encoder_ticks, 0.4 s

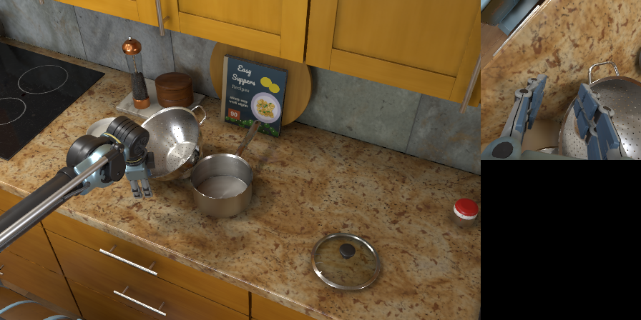R joints -82 -17 94 11 76 47, 276 458 110, -17 26 -95, -52 79 31, 54. Camera 970 -325 1182, -32 64 -70, 90 43 -1
1116,1856,3113,2176,2917,2583,54

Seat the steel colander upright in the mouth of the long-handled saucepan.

1136,1838,3020,2180,2921,2563,54
